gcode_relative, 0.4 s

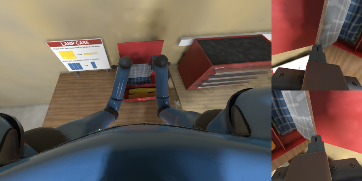R 611 -192 276, 65 0 -76, 76 -2 65, 2. L 615 11 277, 65 -2 -76, -76 2 -65, 2. Base. Head -6 63. Camera 93 -7 834, 45 -5 -89, -10 -99 0

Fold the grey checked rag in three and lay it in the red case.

T1 G91 G1 X-8.5 Y-0.1 Z-7.7 A-0.2 B1.4 C0.4 S2.6
T2 G91 G1 X-10.5 Y0.0 Z-7.7 A0.0 B1.5 C0.8 S2.3
